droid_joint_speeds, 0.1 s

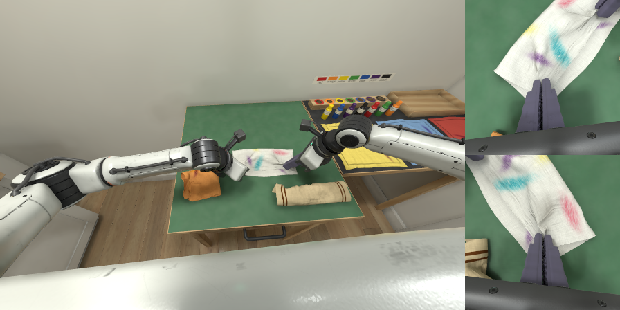R joints 53 68 -72 118 68 -61 6, 434 -248 819, 25 24 -94, 69 -72 0, 3. L joints 59 20 -85 107 40 -68 41, 441 -68 820, 35 -39 -85, -74 -68 0, 3. Torso joints 364. Base. Head -6 54. Camera 142 -7 1323, 58 -6 -81, -10 -100 0

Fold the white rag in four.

[0.01, -0.01, 0.01, -0.03, 0.02, 0.00, -0.03, 0.88, 0.00, 0.01, 0.00, -0.01, 0.01, 0.01, -0.02, 0.88, 0.000, 0.000, 0.000, 0.00, 0.00, 0.00]
